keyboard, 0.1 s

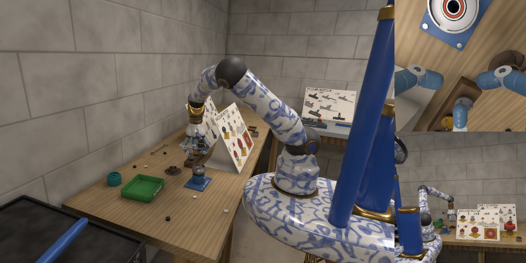R 5 448 994, 1 100 -1, -92 1 39, 42, tips 0 -29 132, 25 14 132, -25 14 132. Base. Camera 1416, 1 32 95, 100 -3 0

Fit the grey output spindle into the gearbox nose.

> a2 f1 w11 e4
